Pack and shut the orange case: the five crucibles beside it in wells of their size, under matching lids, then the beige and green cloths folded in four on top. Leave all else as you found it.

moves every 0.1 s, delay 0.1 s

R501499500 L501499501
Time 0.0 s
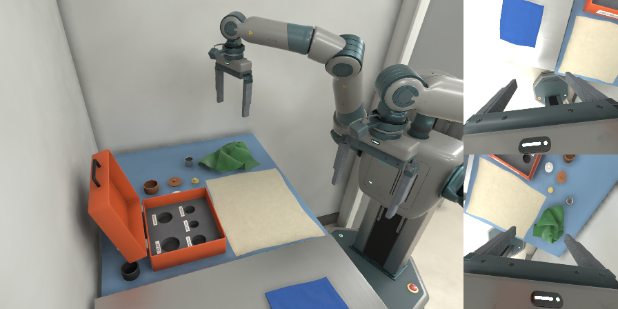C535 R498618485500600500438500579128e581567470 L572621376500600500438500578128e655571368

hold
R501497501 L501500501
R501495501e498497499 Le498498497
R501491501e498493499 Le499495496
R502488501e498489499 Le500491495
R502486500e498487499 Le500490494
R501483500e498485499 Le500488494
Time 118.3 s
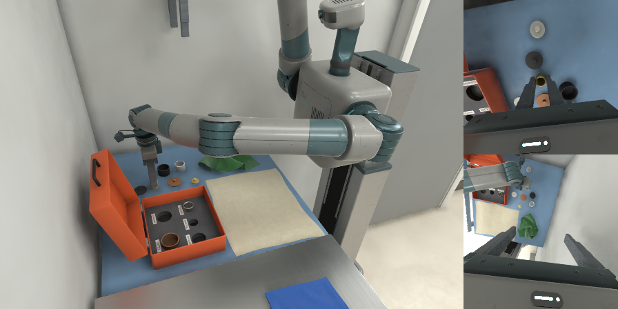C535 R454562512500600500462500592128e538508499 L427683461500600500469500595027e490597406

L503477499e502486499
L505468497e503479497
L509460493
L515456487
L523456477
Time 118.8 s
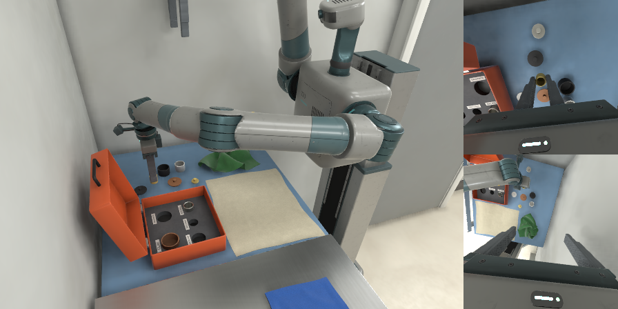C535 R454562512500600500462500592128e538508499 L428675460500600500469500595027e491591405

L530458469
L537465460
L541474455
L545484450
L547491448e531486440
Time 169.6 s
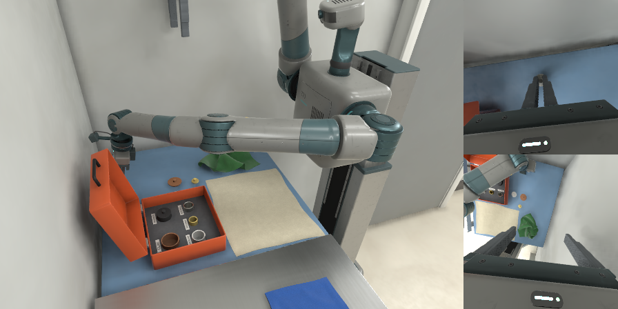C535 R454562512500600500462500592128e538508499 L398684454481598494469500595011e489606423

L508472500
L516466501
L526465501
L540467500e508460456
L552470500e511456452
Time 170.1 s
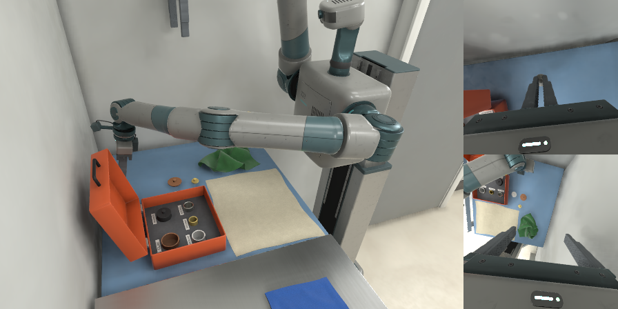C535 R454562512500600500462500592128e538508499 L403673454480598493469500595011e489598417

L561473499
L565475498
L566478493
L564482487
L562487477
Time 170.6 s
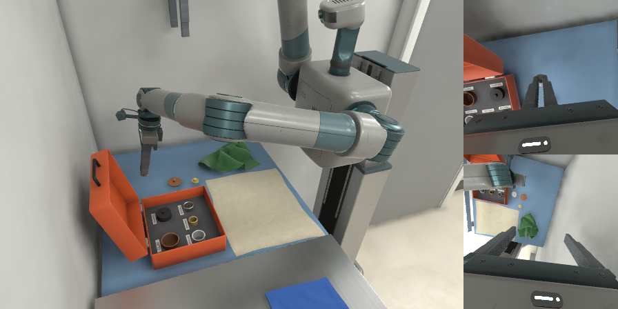C535 R454562512500600500462500592128e538508499 L425664453479598493469500595011e495581398

L560491469500500499500
L558494463e527481449
L557496460e529484449
L554498459e530487451
L552502460e529492454
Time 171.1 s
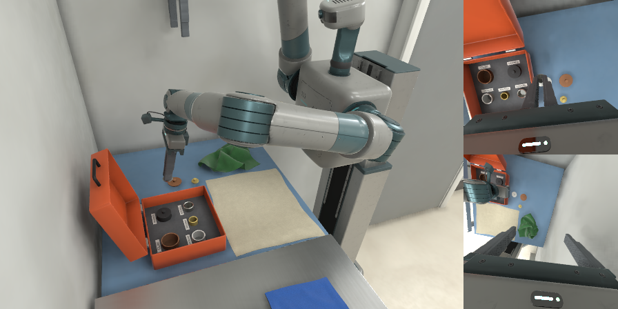C535 R454562512500600500462500592128e537508499 L447661441479598493469500595011e504571379

L544507465
L536513471
L526518479
L517522487
L510522493
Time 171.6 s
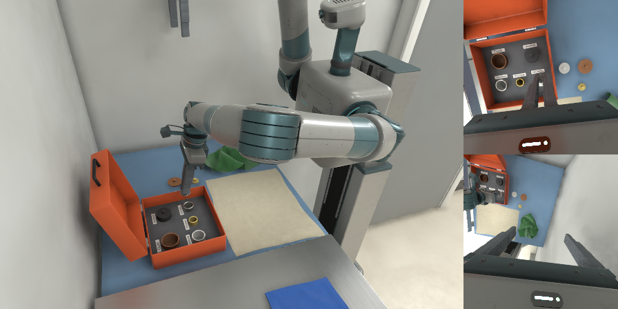C535 R454562512500600500462500592128e537508499 L461665428480598494469500595011e513570364

L505521497
L503517499
L501512500
L501507501
hold
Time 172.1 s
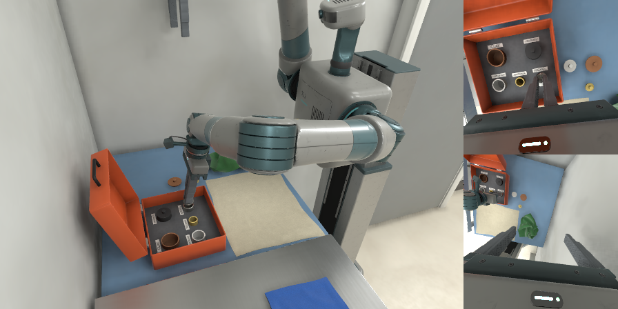C535 R454562512500600500462500592128e537508499 L463672427480598493469500595011e513574362

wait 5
L500499501
hold
L500499502
hold
hold
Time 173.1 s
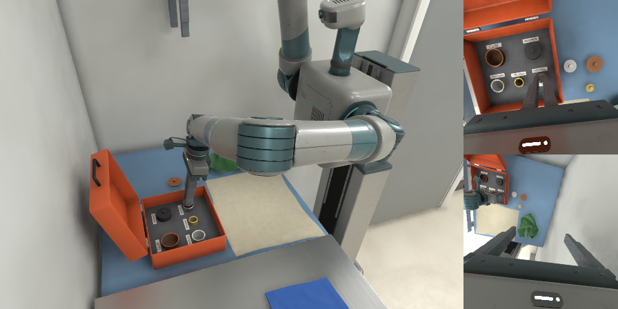C535 R454562512500600500462500592128e538508499 L463673427480598493469500595011e512575362

hold
L501500500
L501502500
L501503500
L501504501
L501504501
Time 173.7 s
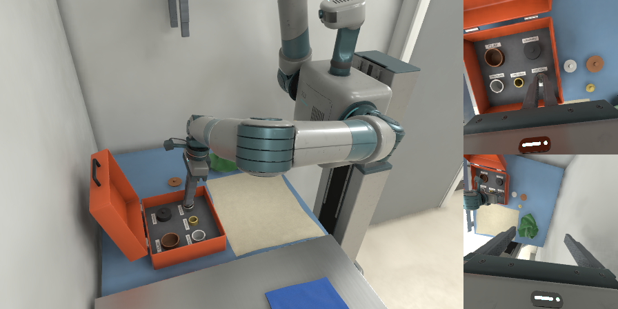C535 R454562512500600500462500592128e538508499 L463674427480598493469500595011e512576362

L501504501
L501503500
L501503500
L501503500
L501503501
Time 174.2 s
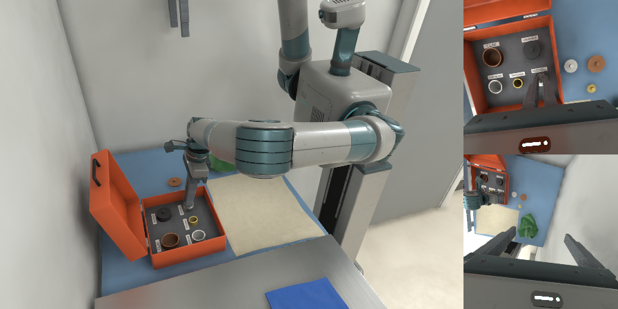C535 R454562512500600500462500592128e538508499 L463676428480598493469500595011e512577362

L501502501
L501502501
hold
hold
L501500500
hold
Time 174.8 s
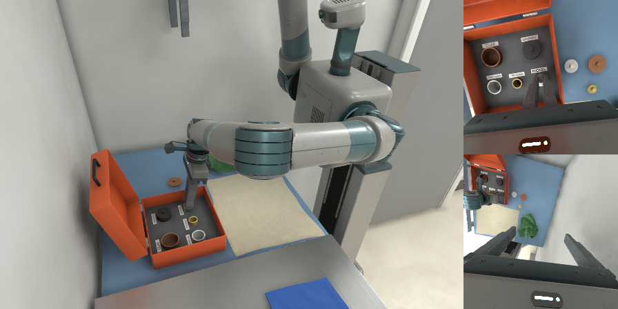C535 R454562512500600500462500592128e538508499 L463676428480598493469500595011e511578362

L501500500500500500505
L501499500
hold
hold
L501499501500500500505
hold
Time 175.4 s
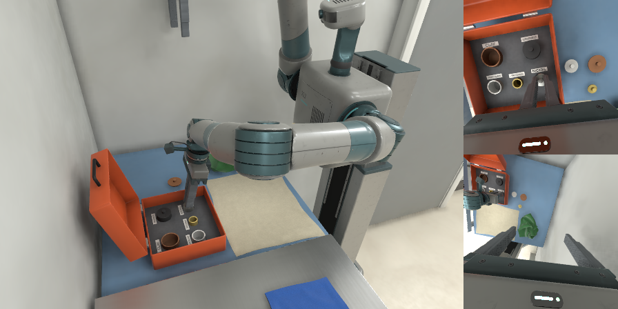C535 R454562512500600500462500592128e537508499 L463676428480598494469500595016e511578362

L501498501
hold
L500496500
L500490500e502493501
L500482501500500500503e504488501
L499472504e504483504
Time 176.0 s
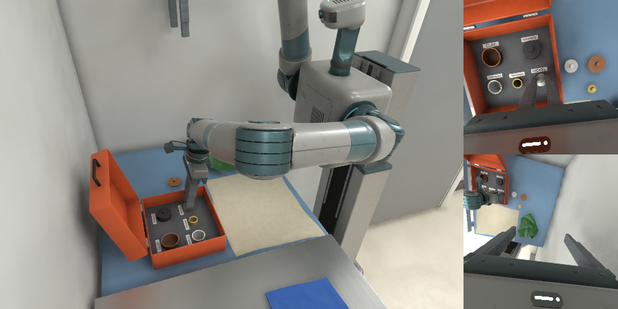C535 R454562512500600500462500592128e538508499 L463676428480598494469500595021e512577362

L497465509500500499500e503481507
L492465520501500497500e496484515
L486469531502500495500e487489526
L481479543502500493500
L477489552502500493500
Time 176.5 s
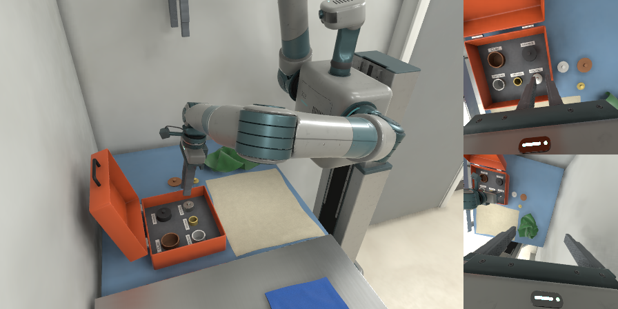C535 R454561512500600500462500592128e537508499 L460664432483598494469500595024e512570366

L475498558503500492500
L475504561503500492500
L476509559503500492500
L478514555503500493500
L482521545502500494500e478526547
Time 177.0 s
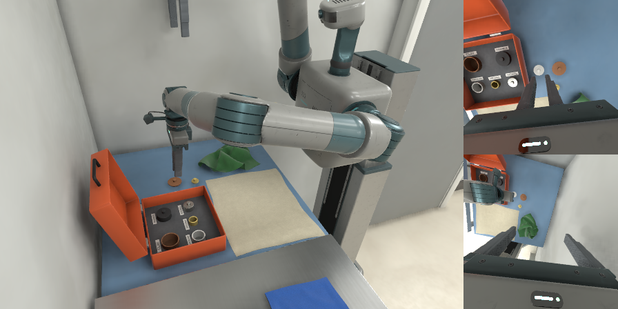C535 R454562512500600500462500592128e538508499 L451663453494600497469500595024e500575386

L486527535502500496500
L492530523
L495529514
L498524506
L500518503
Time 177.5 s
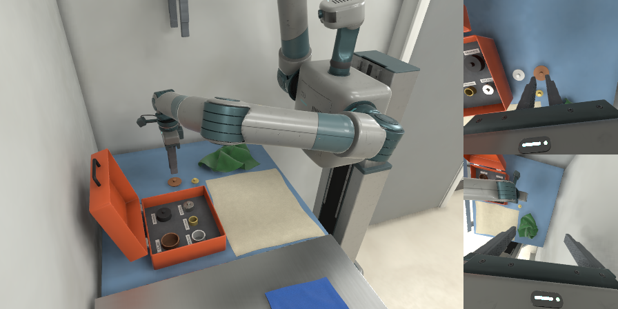C535 R454562512500600500462500592128e538508499 L445673466500600499469501595024e493584400

hold
L501505500
hold
hold
hold
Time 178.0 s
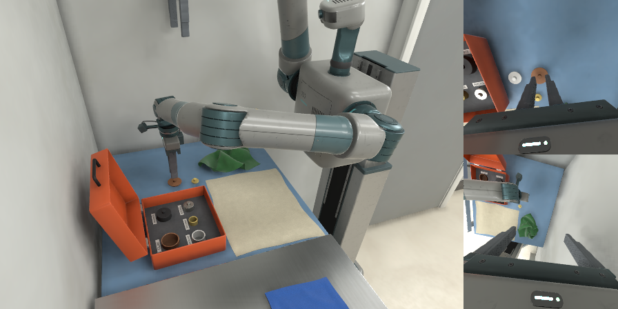C535 R454562512500600500462500592128e538508499 L445678467500600500469500595024e493587401

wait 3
L501498499
hold
hold
L501502499
L501506499
L501511499
L502514499
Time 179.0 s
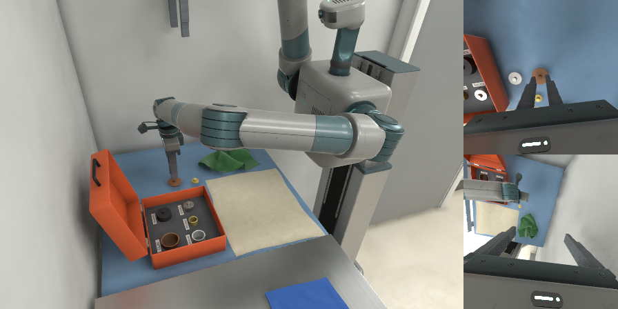C535 R454562512500600500462500592128e538508499 L445679467500600500469500595024e493588400

L502514499
L502513499
L501510499
L501507499
hold
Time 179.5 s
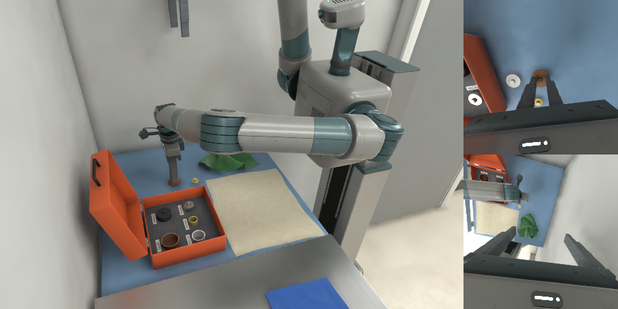C535 R454562512500600500462500592128e538508499 L445684467500600500469500595024e492591400

hold
L501500500
hold
hold
L501499500500500500497
hold
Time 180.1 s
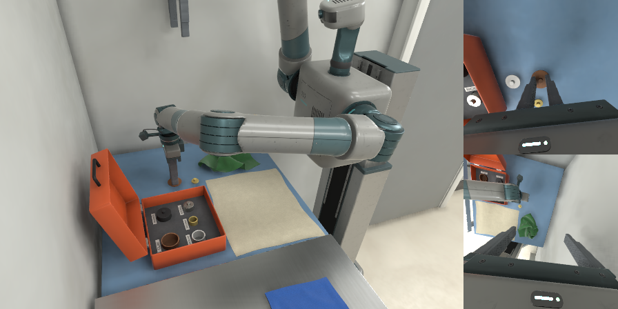C535 R454562512500600500462500592128e538508499 L445685467500600500469500595023e492592400

L501499500500500500497
hold
L501499500500500500497
hold
L501499500500500500497
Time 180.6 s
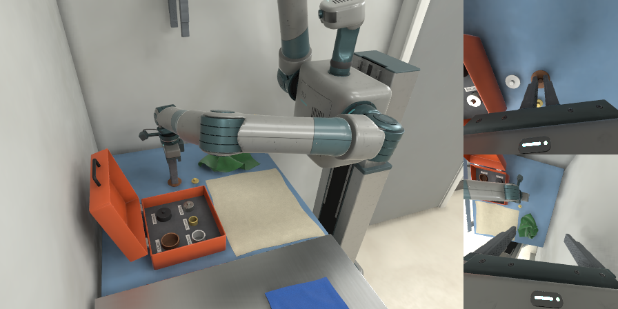C535 R454562512500600500462500592128e538508499 L445685467500600500469500595015e492592400

hold
L501499499500500500497
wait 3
L502499500500500500497
hold
hold
L501499500
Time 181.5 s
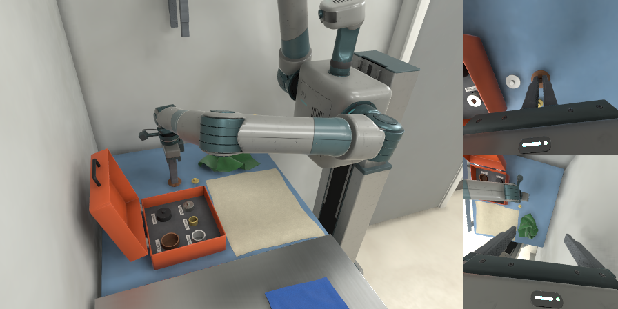C535 R454562512500600500462500592128e538508499 L445685466500600500469500595011e492592400

hold
L501495500
L501489499
L501479499
L501470497
L502461492e506477493
L503457485e509474486
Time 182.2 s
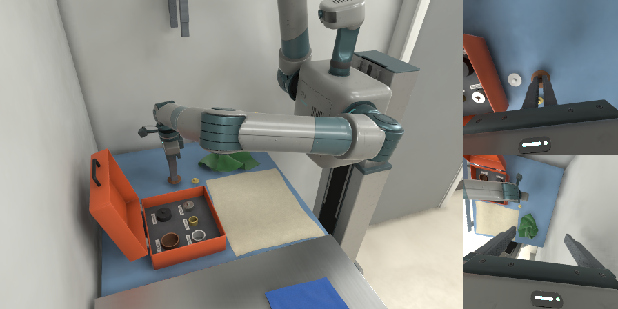C535 R454562512500600500462500592128e538508499 L445680466500600500469500595011e492589400

L505455473e513472476
L507457461
L508464450
L509474441
L509484436
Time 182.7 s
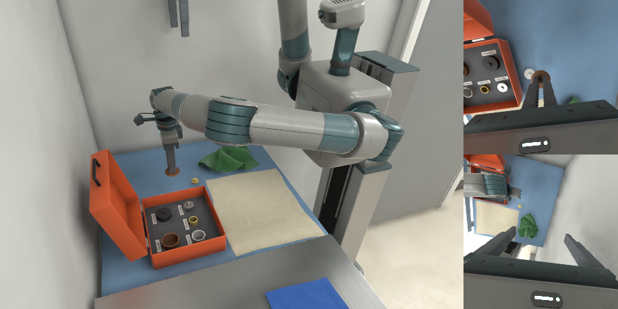C535 R454562512500600500462500592128e538508499 L446664456500600500469500595011e497578390

L509492432
L510496430e527500448
L510499428e528501450
L510499428e529503452
L510500428e530504454
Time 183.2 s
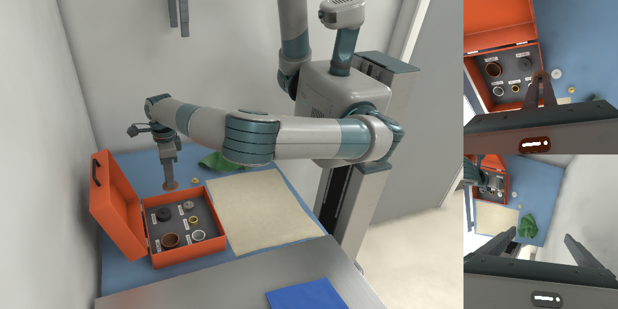C535 R454562512500600500462500592128e537508499 L449661430500600500469500595011e507577369

L510501430e530506457
L509503433e529508461
L508507440e525511467
L507512449e521512473
L506517462e515513480
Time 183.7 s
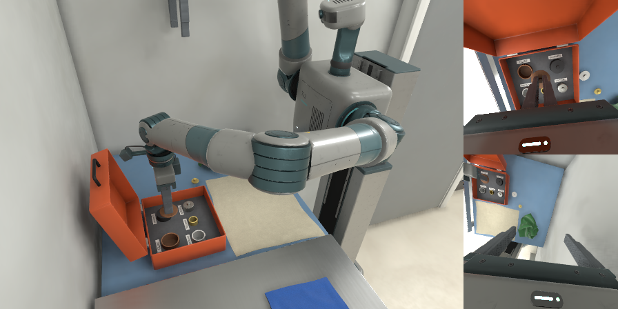C535 R454562512500600500462500592128e538508499 L452662403500600500469500595011e519579352

L504521474e508514487
L503522485e502515493
L502521493e499513497
L501517498e497510500
L501513500
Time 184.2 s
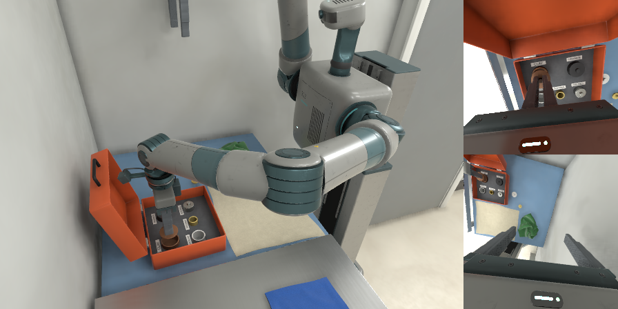C535 R454562512500600500462500592128e538508499 L453669392500600500469500595011e523584347

hold
hold
hold
hold
hold
hold
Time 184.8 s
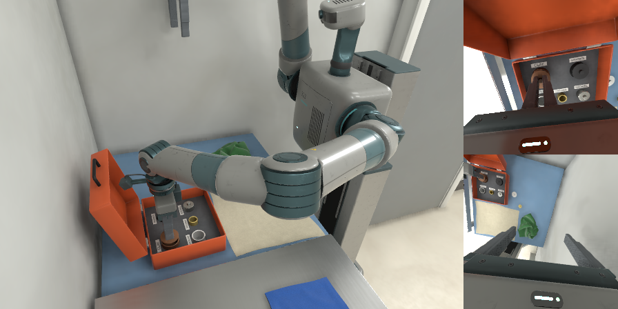C535 R454562512500600500462500592128e538508499 L453673392500600500469500595011e522585346

hold
L500499502
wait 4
L501500501
L501502501
L501504502
L501505502
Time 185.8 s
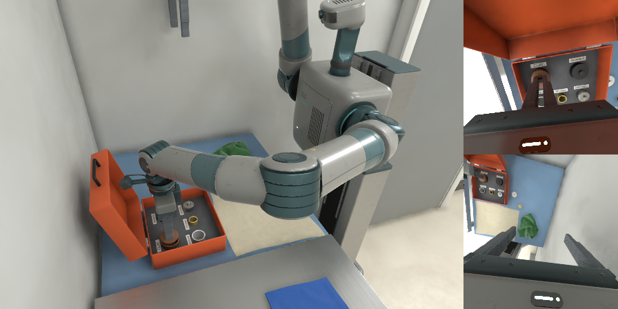C535 R454562512500600500462500592128e538508499 L453674392500600500469500595011e522585347

L501505501
L501504501
L501504501
L501503501
L501503501
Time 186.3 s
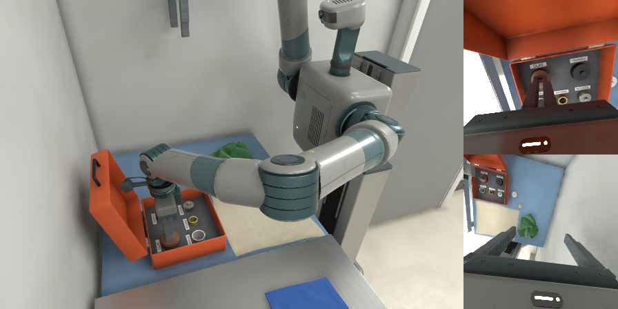C535 R454562512500600500462500592128e538508499 L453676392500600500469500595011e522587347

L501503501
hold
L501501501
L501501501
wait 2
L501501501500500500503
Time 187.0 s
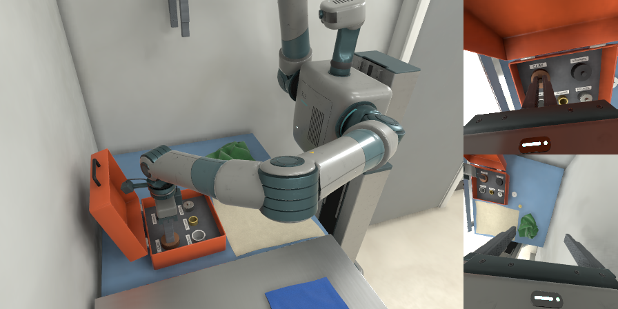C535 R454562512500600500462500592128e538508499 L453677392500600500469500595011e522587347

hold
L501499501500500500503
L501498501
L501498501500500500505
L501497501
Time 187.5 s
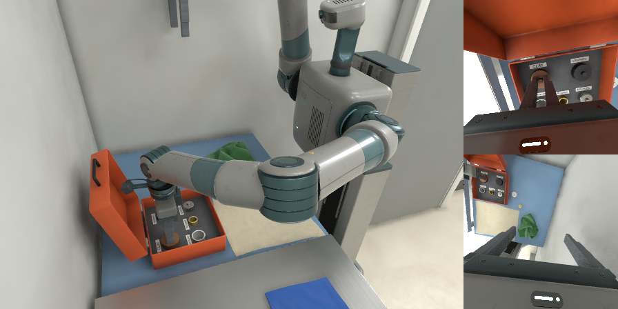C535 R454562512500600500462500592128e537508499 L453677392500600500469500595022e522587347

L500496501
L500495501
L500490501
L501482501
L501472505
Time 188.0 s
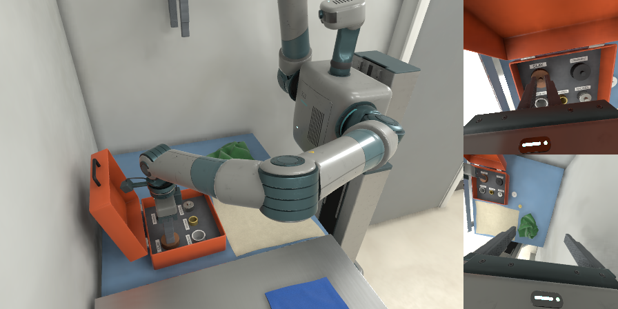C535 R454562512500600500462500592128e538508499 L453675393500600500469500595022e522587347

L501464511
L500464524
L498468539e486479522
L497477553
L496486562
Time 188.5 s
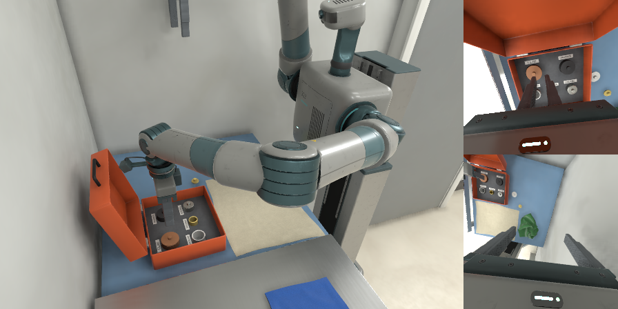C535 R454562511500600500462500592128e538508499 L453663400500600500469500595022e521581349

L497494568
L497500571
L497503572e469499545
L497504572e469500548
L497507568e472502547
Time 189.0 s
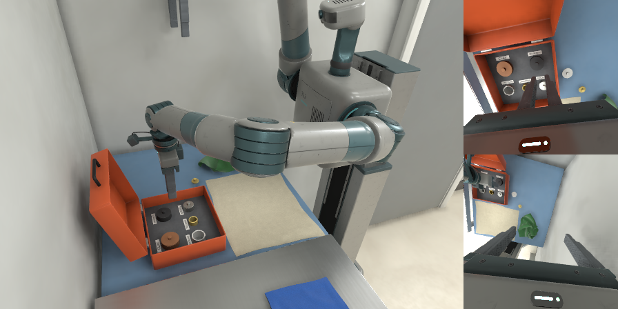C535 R454562512500600500462500592128e538508499 L451662426500600500469501595022e510577364

L497511562e474507544
L497518551e478512537
L497524538e482516529
L498528524e487518519
L500530513
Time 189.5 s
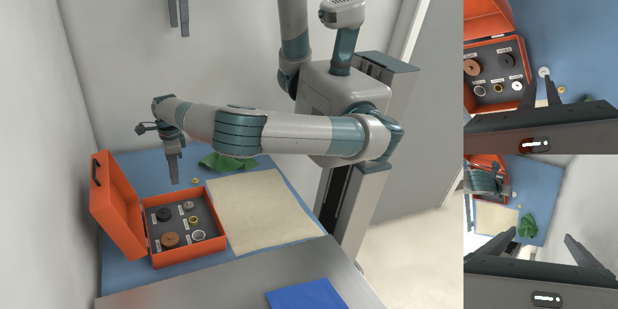C535 R454562512500600500462500592128e538508499 L450668447500600499469501595022e501579381

L500526507
L501521503
L501514501
hold
L501503500
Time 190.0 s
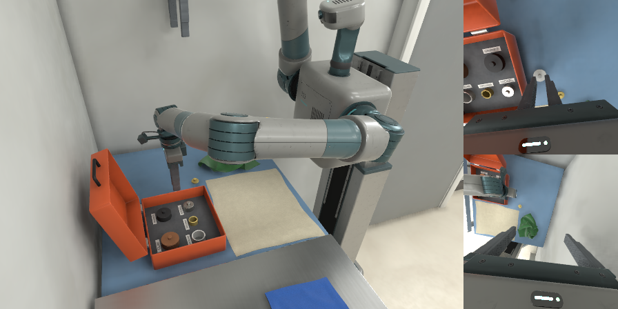C535 R454562512500600500462500592128e538509499 L450677449500600500469500595022e498585384

hold
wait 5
L501499499
hold
hold
L502502499
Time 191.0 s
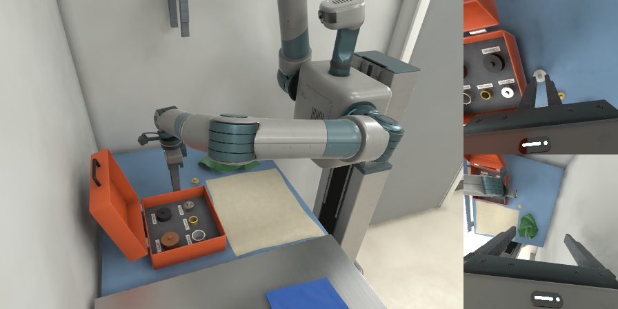C535 R454562512500600500462500592128e538509499 L450678449500600500469500595022e498585383

L502506499
L501511499
L501514499
L501514499
L501512500
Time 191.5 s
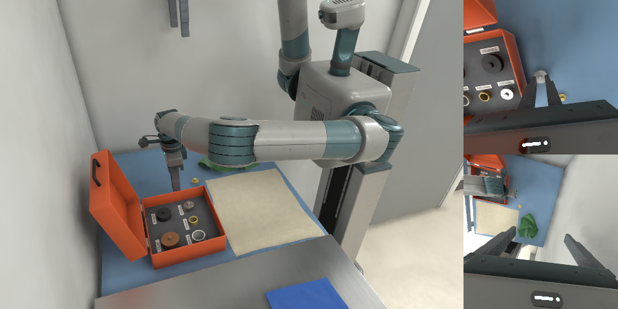C535 R454562512500600500462500592128e538509499 L450681448500600500469500595022e498587383

L501509500
L501507500
hold
L501502500
hold
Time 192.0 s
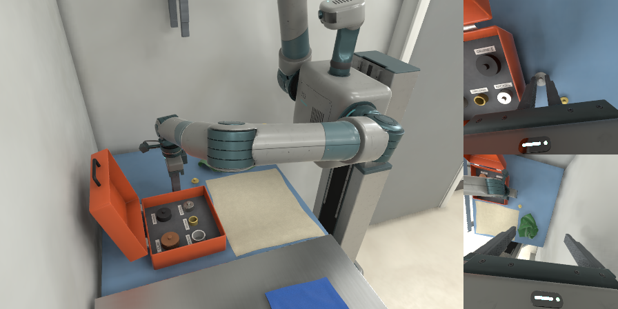C535 R454562512500600500462500592128e538509499 L450685448500600500469500595022e497590383

hold
hold
L501499500500500500497
hold
L501499500500500500497
hold
